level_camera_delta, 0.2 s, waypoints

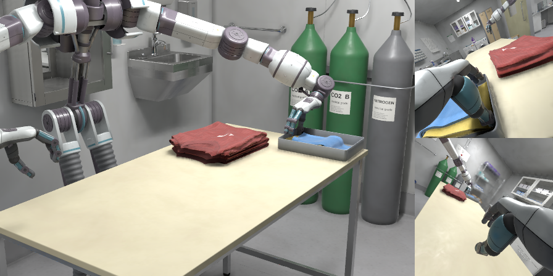R -488 581 1641, 44 87 23, 77 -50 41, 60, tips 21 18 153, 30 98 155, 6 98 155. L 372 712 2424, -30 94 -19, 48 32 82, 111, tips 21 8 153, 30 -124 155, 6 -124 155. Base. Camera 764, 0 29 96, 100 0 0

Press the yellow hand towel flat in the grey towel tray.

R500500501500500500501t500500500i500500500m500499500 L500501500500500499502t501502500i500500500m500500500 B500500500
